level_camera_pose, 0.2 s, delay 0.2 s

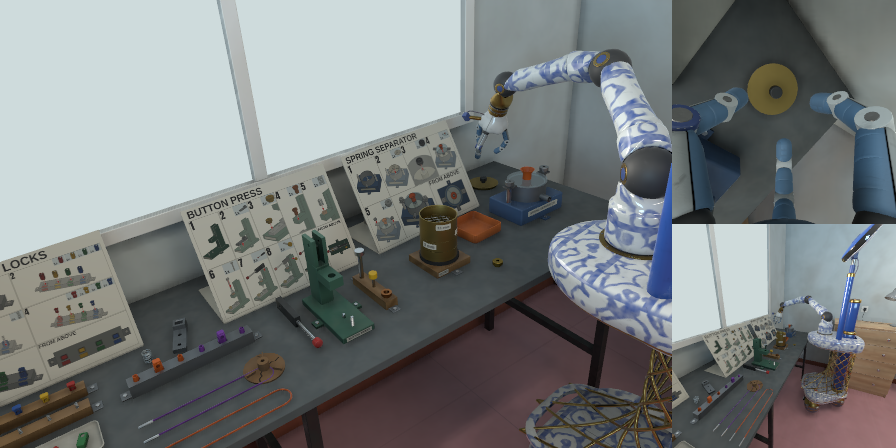R 430 680 1706, -14 93 35, 67 -17 72, 64, tips 0 -47 146, 32 19 146, -32 19 146. Base. Camera 828, -5 47 88, 99 11 0
R608670676486593535567483572064t500500500i500500500m500500500 B500500500

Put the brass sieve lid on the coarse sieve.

R609685678490594532570483569041t500511500i493495498m507496498
